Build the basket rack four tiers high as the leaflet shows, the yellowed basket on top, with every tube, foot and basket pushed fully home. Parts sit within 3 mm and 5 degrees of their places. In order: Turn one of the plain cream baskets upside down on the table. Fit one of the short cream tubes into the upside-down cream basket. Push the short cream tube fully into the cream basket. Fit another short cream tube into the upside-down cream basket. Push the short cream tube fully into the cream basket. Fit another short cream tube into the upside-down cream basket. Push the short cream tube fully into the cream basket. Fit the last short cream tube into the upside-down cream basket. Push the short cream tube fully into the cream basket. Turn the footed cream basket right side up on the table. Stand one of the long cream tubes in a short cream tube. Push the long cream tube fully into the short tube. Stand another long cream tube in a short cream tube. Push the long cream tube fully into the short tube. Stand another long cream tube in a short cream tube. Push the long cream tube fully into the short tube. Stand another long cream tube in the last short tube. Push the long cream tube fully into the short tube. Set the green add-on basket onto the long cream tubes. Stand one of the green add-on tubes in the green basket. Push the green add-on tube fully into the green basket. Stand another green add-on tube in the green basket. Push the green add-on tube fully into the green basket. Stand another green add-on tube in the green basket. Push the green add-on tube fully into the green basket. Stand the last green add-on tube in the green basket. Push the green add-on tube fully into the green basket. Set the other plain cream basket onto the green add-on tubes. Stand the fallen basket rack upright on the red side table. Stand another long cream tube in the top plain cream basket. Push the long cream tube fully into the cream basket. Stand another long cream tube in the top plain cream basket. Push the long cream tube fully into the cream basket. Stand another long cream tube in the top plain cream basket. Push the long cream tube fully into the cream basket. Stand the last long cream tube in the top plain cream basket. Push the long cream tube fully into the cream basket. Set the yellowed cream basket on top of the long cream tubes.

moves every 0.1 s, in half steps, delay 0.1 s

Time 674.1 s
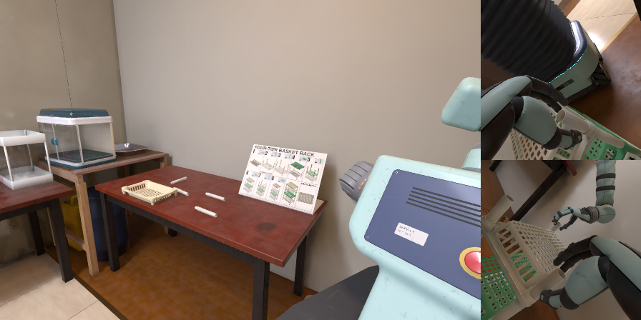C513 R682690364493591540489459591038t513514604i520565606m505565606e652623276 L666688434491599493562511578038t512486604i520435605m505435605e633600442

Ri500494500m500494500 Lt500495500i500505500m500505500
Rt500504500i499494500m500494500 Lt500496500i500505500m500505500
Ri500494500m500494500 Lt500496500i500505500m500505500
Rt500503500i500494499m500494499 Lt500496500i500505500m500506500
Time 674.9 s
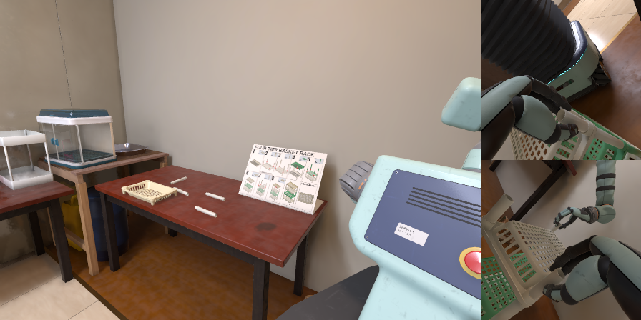C513 R682690364493591540489459591015t513523604i520551605m505551605e652623276 L666688434491599493562511578016t513476605i520447606m505448606e633600442

Rt500508498i499495498m500496498 Lt500495500i500501500
Rt501516495i498489497m500491496 Lt500496499i499503499m500504499
Rm500490496 Lt501488496i498507497m500509497
Rt501516495m499490496 Lt502480491i498512495m500512494
Lt503477490i498513495m499512494
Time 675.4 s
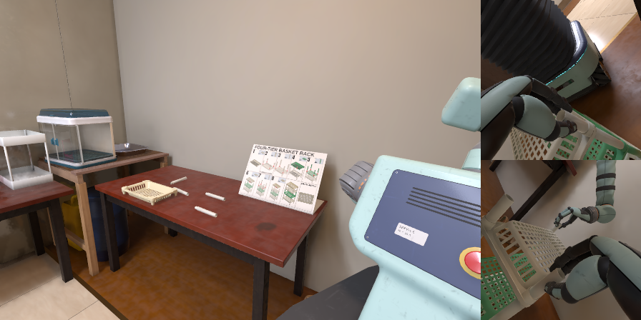C513 R682690364493591540489459591011t513526604i520550605m506550605e652623276 L666688434491599493562511578010t513473604i520451605m505449606e633600442

Rt502517494i498491497 Lm499513494
Lt502478491
hold
Ri498490496m500490495
Rt502518493
hold
Rt502519493
Ri498489496
Rm500489495
hold
Rt502520492m500489494
Rt502521492
Ri497488496m499488494
hold
L496492498
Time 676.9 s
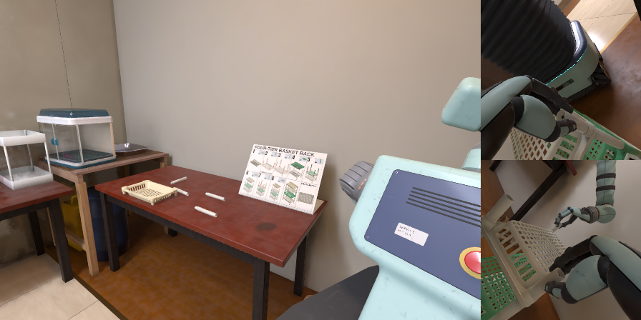C513 R682690364493591540489459591011t513526604i520550605m506549605e652623276 L666688434491599493562511578008t513472604i521452605m504450605e633600442

R500492500 L496490498
R500490500 L496488498
R498488499t502515495i499491496m498491495 L496486500
R498486499m498492496 L496486500
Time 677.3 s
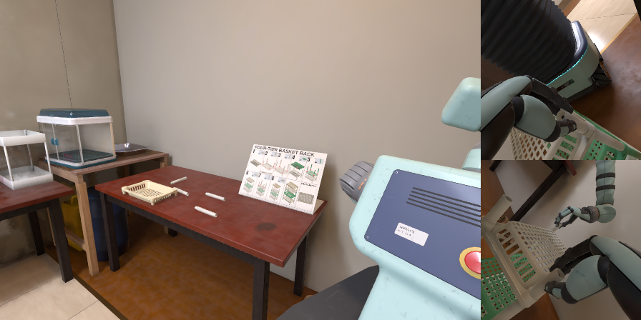C513 R682689364493591540489459591011t513526604i519550606m506549605e652623276 L666687434491599493562511578008t513472604i521452605m504450605e632600444

R498488499 L496486498
R498492499t502516495m500491496 L496488498
R500494500i498491497
Rt502517494m500491495
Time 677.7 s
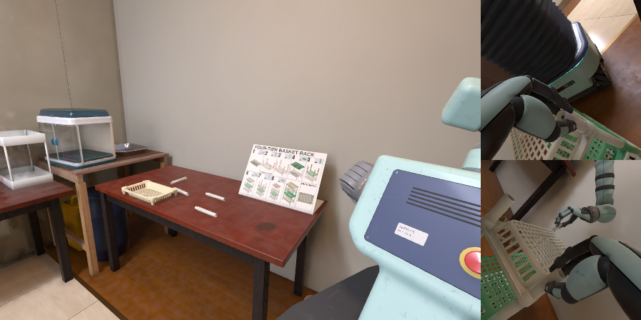C513 R682688364493591540489459591011t513526604i520550605m505549605e652622275 L666686434491599493562511578008t513472604i521452605m504450605e631599446

Ri498490497
Rt502518494i498490496m500490495
hold
Rt502519493i498489496
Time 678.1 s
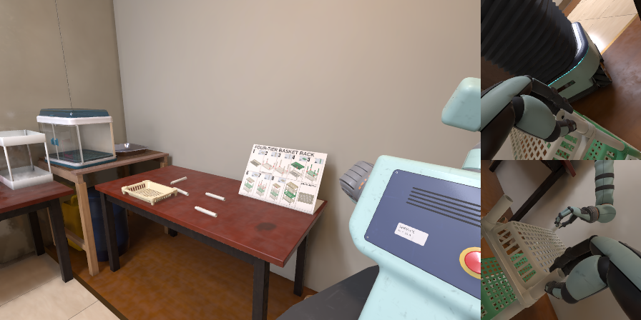C513 R682688364493591540489459591011t513526604i520550605m505549605e652622275 L666686434491599493562511578008t513472604i521452605m504450605e631599446

hold
Rt502520493
Rm499489495 Lt501478490
Rt502520492m499489494
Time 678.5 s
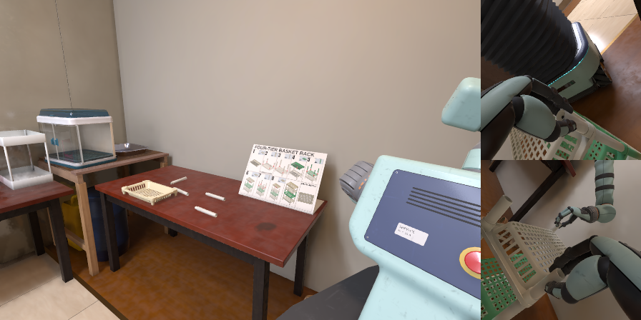C513 R682688364493591540489459591010t513526604i521550605m505549605e652622275 L666686434491599493562511578008t513472604i521452605m504450605e631599446

R498494499t503521492i497488495 L496492498
R498488499 L496486498
R498478499 L498478499
R498464499 L498464499
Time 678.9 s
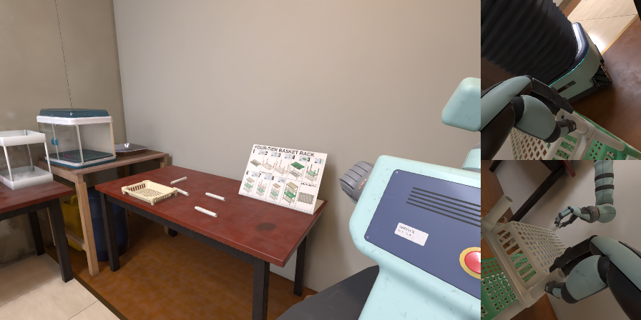C513 R682686364493591540489459591010t513526604i520549605m504549605e652622274 L666685434491599493562511578008t513472604i521452605m504450605e631598448

R500452500 L496452498
R500442500 L496442500
R500438500500498500500 L496436498500498500500
R506436500500494500500 L493436497499494502500
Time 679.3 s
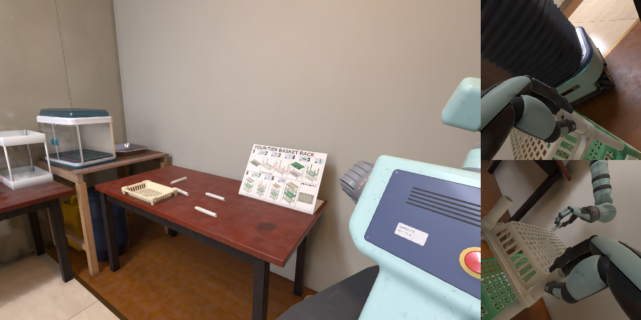C513 R682676364493591540489460591010t513526604i520549605m504549605e653620269 L666674434491599494562510578008t513472604i521452605m504450605e627593456

R513436501502492501500 L491436496499492502500
R516436502502490501500 L489436495500490500500
R516436502502488501500 L487436495498488499500
R518436503502488501500 L488436493497488501500e471486527
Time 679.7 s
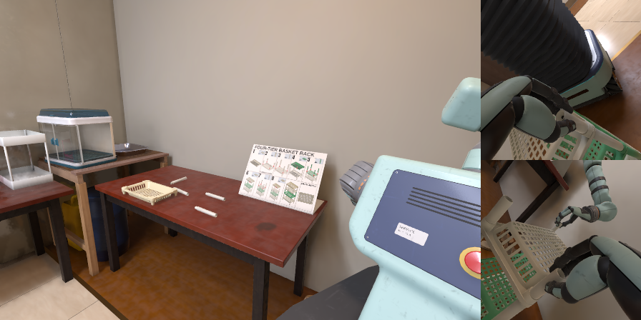C513 R685662364490592539483460590010t513526604i520549605m504549605e659616265 L664661433492599494556510582008t513472604i521452605m504450605e621587465

R521436502500488500500 L487436490499486502500e473486523
R521436502500486500500 L487438490499486502500
R522434505502484501500 L487436490497486501500
R521436507502484501500 L485436489498484499500
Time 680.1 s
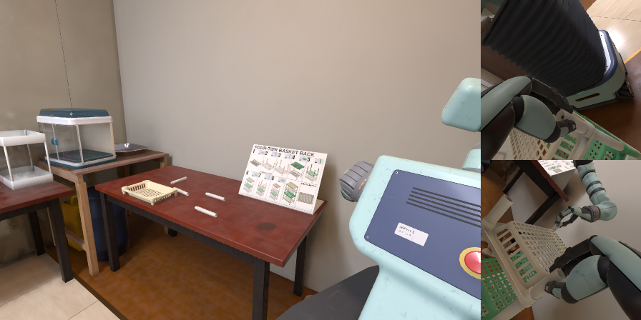C513 R690649365486592538474460588010t513526604i520549605m504549605e669612264 L661647431492599493548510587008t513472604i521452605m504450605e614582472

R521436507502484501500 L485438489500484500500
R523436507500484500500 L486438488499484502500
R523436507500484500500 L486436486499484502500
R523436507502484501500 L486436486498484499500
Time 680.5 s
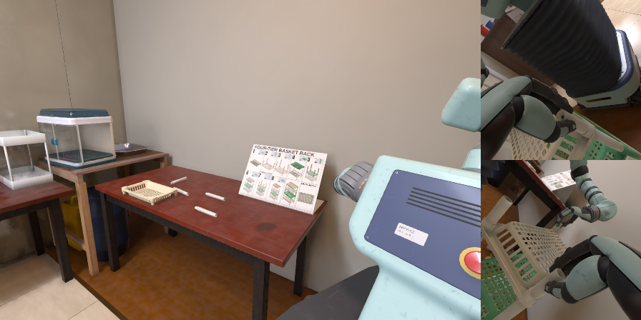C513 R695635367482592536463460584010t513526604i520549605m504549605e681606266 L658633428493599492536510593008t513472604i521452605m504450605e607578476

R523436507502484501500 L485438485497484501500
R522436509500484500500 L485438483499482502500
R521436511500484500500 L487438484500482500500
R520436510502482501500 L487438484498484499500
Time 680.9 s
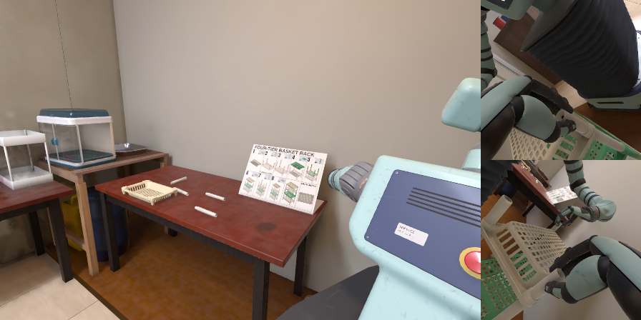C513 R700620369477592533451460578010t513526604i520549605m504549605e694598272 L655618425495599491522510597008t513472604i521452605m504450605e600572480

R520436510502482501500 L488436482497484501500
R520436510500484500500 L488436482499484502500
R517436511500484500500 L488438482500484500500t501478491i497512495
R517436511500484500500 L488438482498484499500
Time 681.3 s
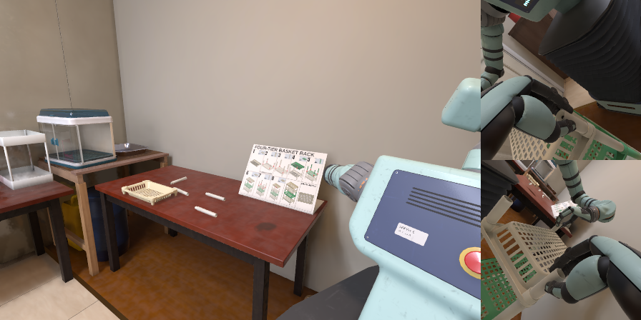C513 R704608371473591530443460571010t513526604i520549605m504549605e701593277 L653606421496599490511510599008t513472604i521452605m504450605e597569481

R517436511500486500500 L490436483498484499500
R515436511502486501500 L492436482499486502500
R515436511502486501500 L492438482499486502500
R512436512500488500500 L492438484498486499500
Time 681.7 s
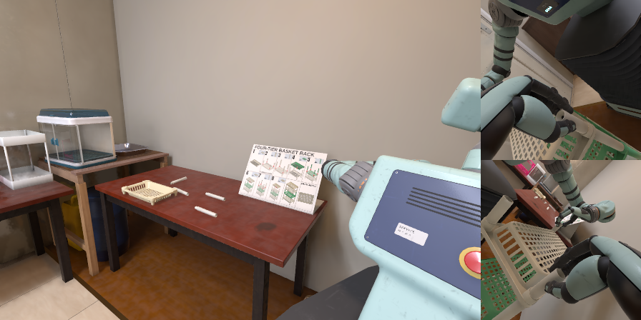C513 R708595373469591527435459564010t513526604i520549605m504549605e708585284 L652593418497599490499510599008t512472604i521453605m504450605e595564483

R511436511500488500500 L492438484498488499500
R510438508500488500500 L493438484500490500500
R510442508502490501500t502521492m500490495 L495442487500490500500
R506450507502492501500 L494450489497492501500
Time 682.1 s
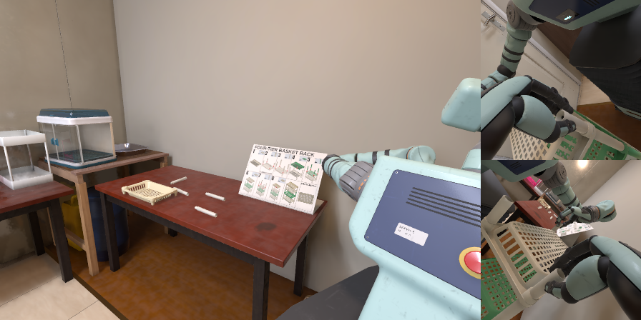C513 R711582376467591523429460558010t513526604i520549605m504549605e714576292 L650580414498599490490510599008t512472604i521453605m504450605e595559483

R502460505500494500500e509486525 L495462491498494499500
R501472503 L498474495
R500484500 L499484497500498500500
L499490497
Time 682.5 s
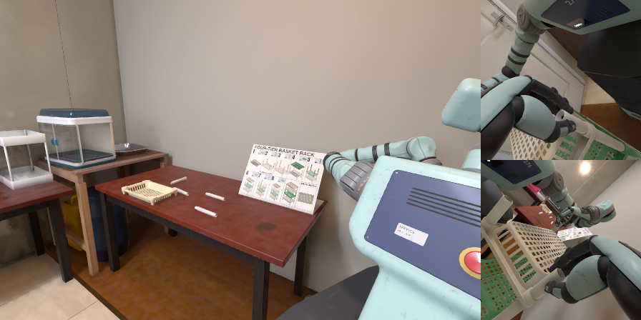C513 R712575377466591522427460555010t513526604i520549605m504549605e716572296 L650573413499599489486511598008t512472604i521453605m504450605e596556483

R498494499
R498496499
hold
hold
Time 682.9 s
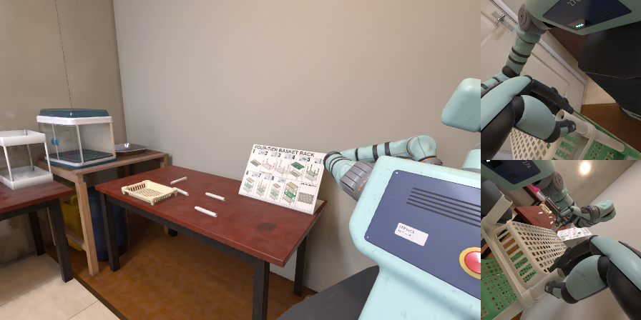C513 R712574377466591522427460555010t513526604i520549605m504549605e716572296 L650572413499599489486511598008t512472604i521453605m504450605e596556483

hold
R496496498 L499498497
L501500498
hold
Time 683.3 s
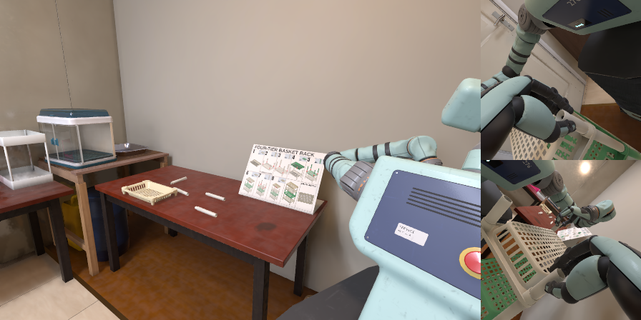C513 R712574377466591522427460555010t513526604i520549605m504549605e716572296 L650573413498599489486511598008t512472604i521453605m504450605e597556483

hold
R496496498
R496492498502498501500 L499492497
R494482498e497476501 L497482497e502490496
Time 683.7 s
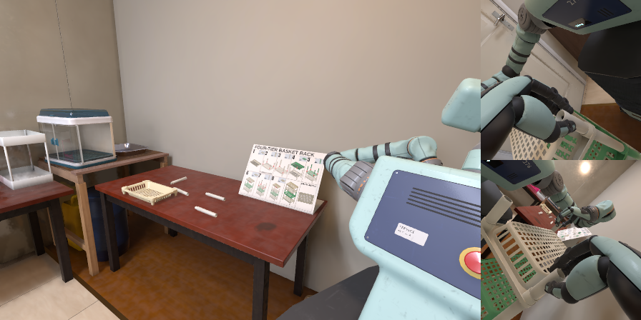C513 R712574377466591522427460555010t513526604i520549605m504548605e716572296 L650573413498599489486511598008t512472604i521453605m504450605e597556483

R494468498503500499500e493454497 L497470497e495472491
R493456497e488438497 L495458496501500498500e489454489
R493452497e487432501 L494454498e489448489
R496444498500500500500e487428505 L498446499501500498500e492446488
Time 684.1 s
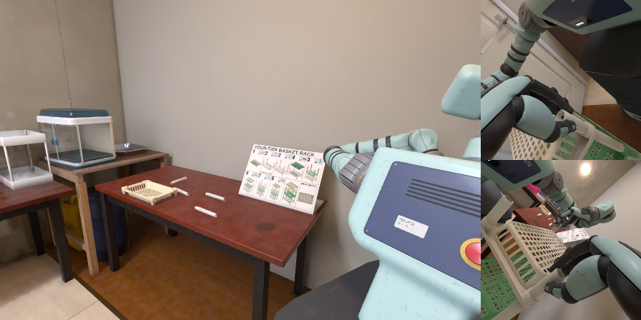C513 R711567376467591523426460554010t513526604i520549605m504548605e715563295 L649565412499599489486510598008t512472604i521453605m504450605e595549482

R497448501e486432507 L500450500e493448486
R497456501e484436507 L500456500e492450488
R498458499e484440507 L499458497e492452488
R498458499e484442508 L499458497t503477491i496512495m500513493e493452486
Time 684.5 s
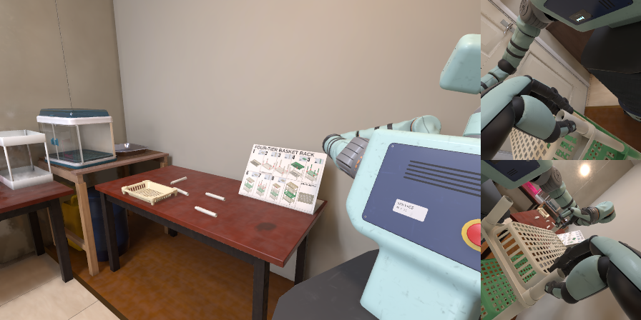C513 R711556376467592523426460554010t513526604i520549605m504548605e712547295 L650555412500599489486510598008t512472604i521453605m504450605e592537479

R496456498e484440508 L498456499e493450486
R496456498e484440508 L498456499e493450486
R497460501e485444511 L499460497e495452487
R497464501e485446511 L500462500i498511496m500512494e495456487
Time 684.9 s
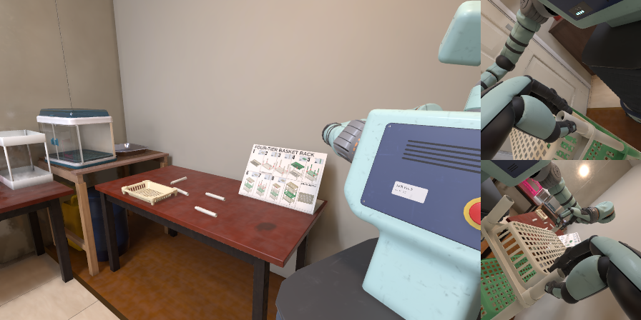C513 R711547376467592523426460554010t513526604i520549605m504548605e708533295 L649546412499599489486510598009t512473604i519453605m505450605e590526477

R498462499e485446511 L500460500e495456487
R498458499t501521492i498487495m500491496e484446513 L499458497e496454488
R496460498e486446514 L499458497e496454488
R496462498e485446515 L498460499e496456488
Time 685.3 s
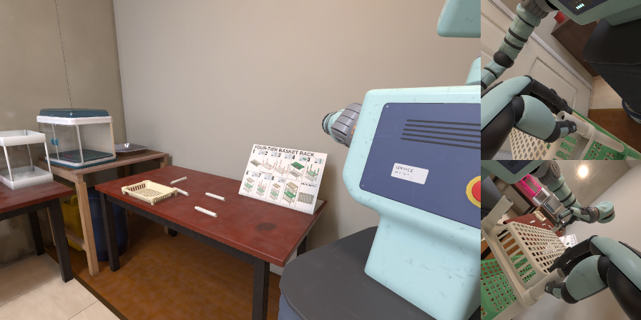C513 R712538376467591523426460554010t513526604i521549605m504549605e705521297 L650538412499599489486510598009t512473604i519453605m506450605e588515474

R498460499e484446517 L498458499500500500500e496454488
R497460501e484446517 L498460499e496454488
R498462499e484446517 L500460500e498456488
R498462499e483446519 L501462498500500500500e498456488
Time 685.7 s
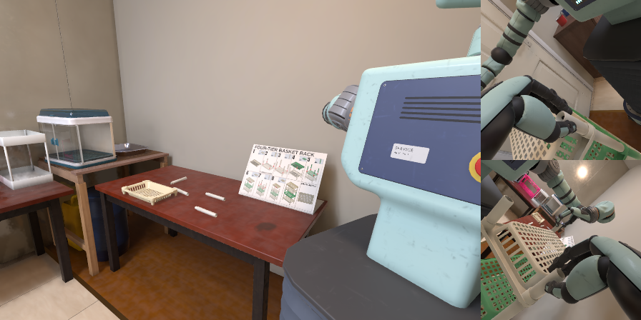C513 R712530377467591523426460554010t513526604i521549605m504548605e701509299 L650529413499599489486510598009t512473604i519453605m506450605e586505472

R496466498499500502500e483446521 L501464498e498456488
R496474498e485452522 L498472499e496460488
R498484499e488470519 L498482499500500500500e499476493
Re495488513 L500492500e503492497
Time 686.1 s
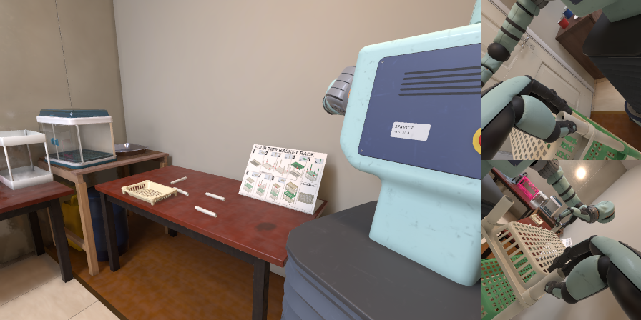C513 R712524377466591523427459554010t513526604i521549605m504548605e698497302 L650523413499599489486510598009t512473604i519453605m506450605e585495469

Le504500500
hold
L499494497
R494492498
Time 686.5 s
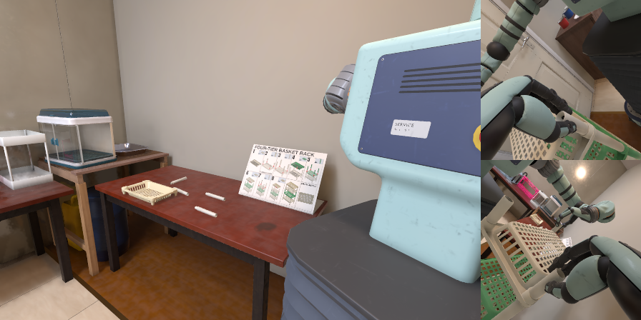C513 R712525377466591522427459555010t513526604i521549605m504548605e697496303 L650523413498599489486510598009t512473604i519453605m506450605e585494469

Rt502521492i496487494
B498501501
B489504507
B476509514
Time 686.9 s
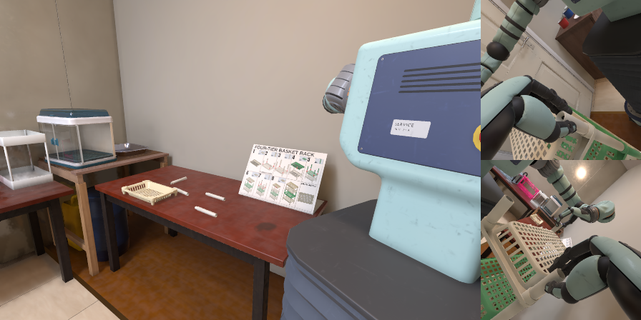C513 R712525377466591522427459554010t513526604i521549605m504548605e697496303 L650523413498599489486510598009t512473604i519453605m506450605e584494469

B464513521
B454516527
B447519531
B444520533
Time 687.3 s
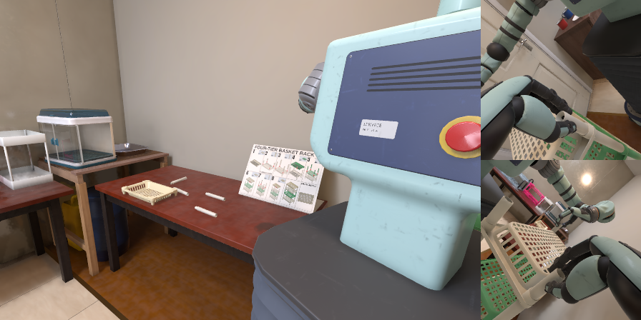C513 R690524383464591520423459549010t513526604i521549605m504548605e684496306 L625523414499599489479510597009t512473604i519453605m506450605e560494466

B444519533
B449518531
B456516526
Lt503476490i499510496 B465513520
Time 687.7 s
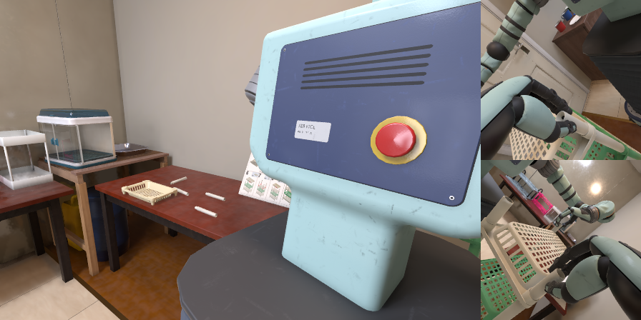C513 R659524389463591516418460541010t513526604i521549605m504548605e661496313 L592523414501599489469510595009t512473604i519453605m506450605e523494459

B478508513
B491504506
L509498499499500502500 B499510504
B501522507
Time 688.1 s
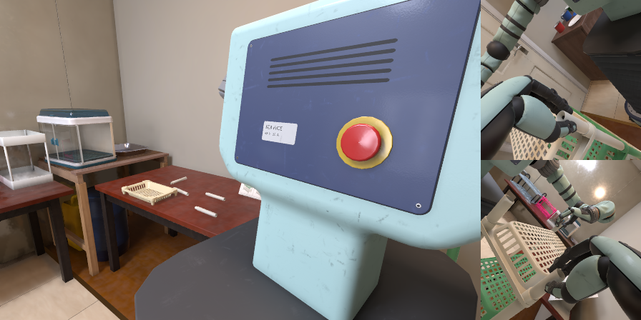C513 R649524390462591515417459538010t513526604i521549605m504548605e650496315 L581523413501599489466510593009t513473604i520453605m506450605e507494455

B501529509
B501526509
B500514505
hold
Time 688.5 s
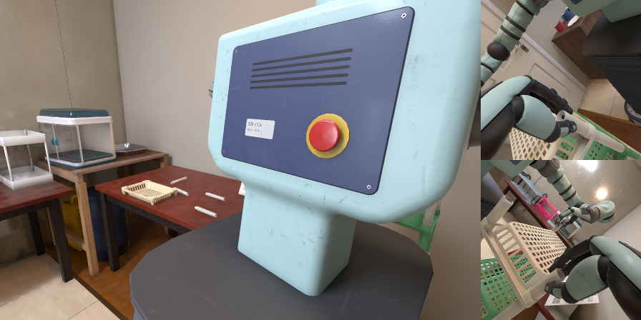C513 R639524404462592513416460536010t513526604i521549605m504548605e644496326 L571523425501599488464511592009t513473604i520453605m506450605e496494462

B500501500
B501502500
B501503501
B500504502
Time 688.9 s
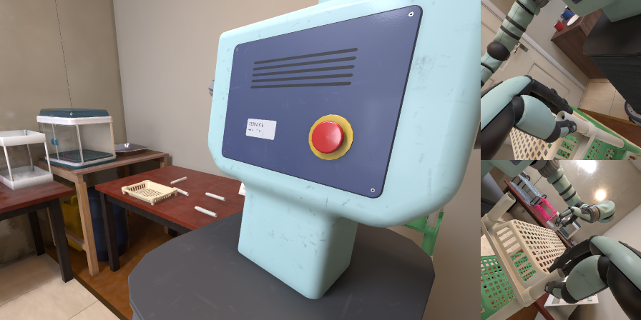C513 R642525402461591514416459536010t513526604i521549605m504549605e643496327 L573523422500599489464510593009t513473604i520453605m506450605e495494463

B500506502
B500506502
B500507502
B500507502
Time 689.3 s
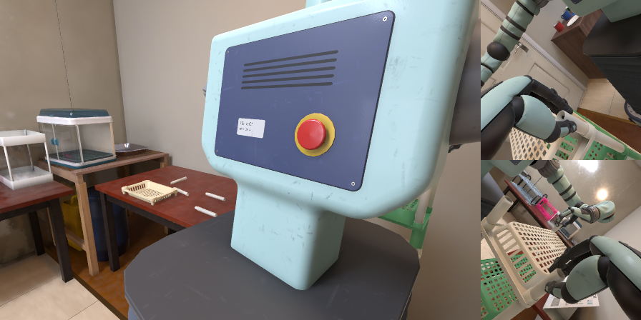C513 R637524406462591514416460536010t513526604i521549605m504549605e642496330 L569523426501599489463511592009t513473604i520453605m506450605e492494465

B500508503
B500509503
B500510503
B500510503
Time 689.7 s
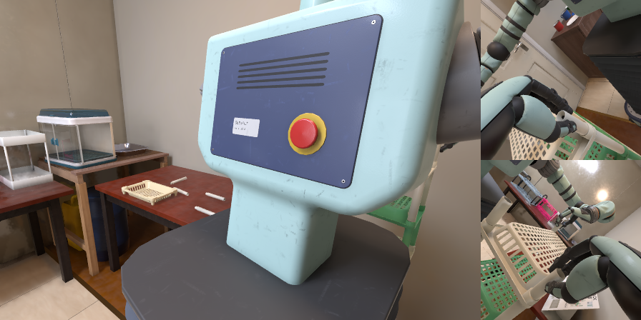C513 R635524409462591513416459535010t513526604i521549605m504548605e639496333 L566523429501599489462511592009t513473604i520453605m506450605e489494467

B501510503
B501510504
B500510504
B500511503
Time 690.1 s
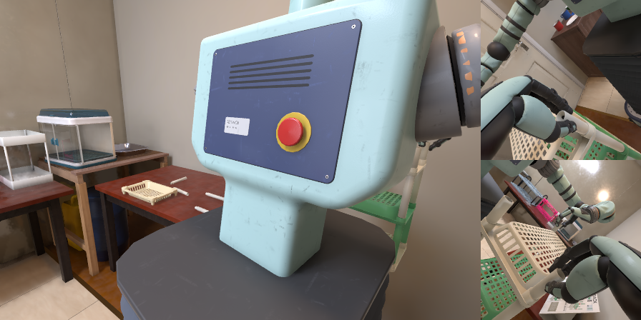C513 R631525414461591513415459534010t513526604i521549605m504548605e636496338 L562523433501599489461511592009t513473604i520453605m506450605e485494470

L497496497 B500511503
B500510504
B500510504
B500510503
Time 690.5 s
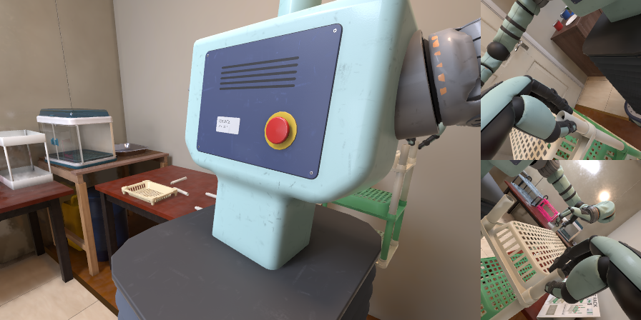C513 R627524419461591513415459533010t513526604i521549605m504549605e633496343 L557523437501599489460511591009t513473604i520453605m506450605e480494473

B500509503
B500508503
B500508502
B500507502
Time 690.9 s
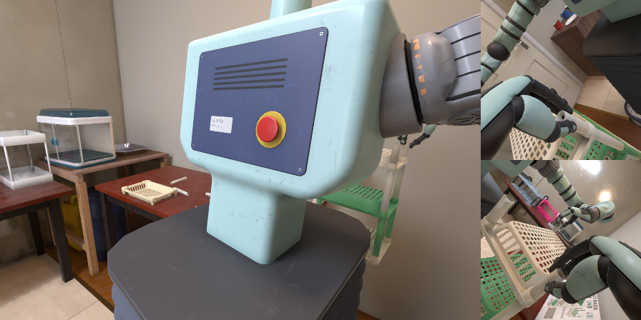C513 R623524423461591512414459532010t513526604i521549605m504549605e629496347 L554523441501599489459511591009t513473604i520453605m506450605e475494477

Ri496486493 B500506502
B501505502
B501505502
B500504501
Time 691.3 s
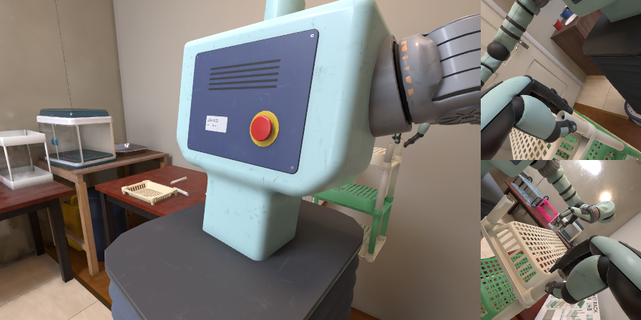C513 R621524425461591512414459532010t512526604i518550605m504549605e628496349 L552523442501599489459511591009t513473604i520453605m506450605e473494478

Rt503521492i500486494m501490495
B500501501
hold
Ri497485494m499491496
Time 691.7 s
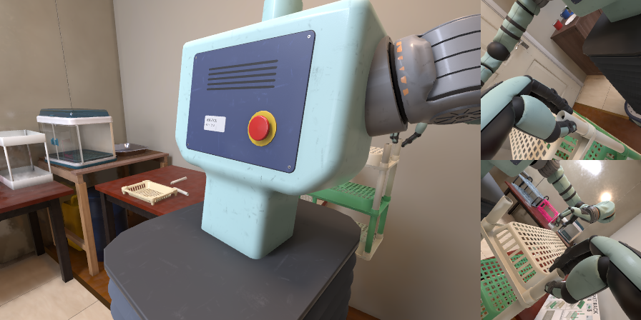C513 R620524426461591512414459531010t513526604i521549605m506549605e627496351 L551523443501599489459511590009t513473604i520453605m506450605e472494479

B500501500
hold
B500501500
B500502500
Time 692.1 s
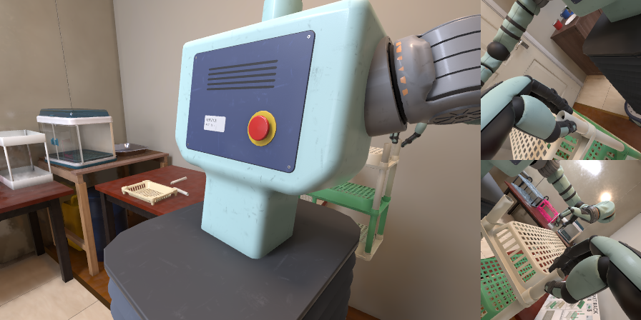C513 R620524427461591512414459531010t513526604i521549605m505549605e627496351 L550523444501599489459511590009t513473604i520453605m506450605e472494479

Lt503476490i499509496m498513493 B500502501
B500502501
B500503501
B500503501
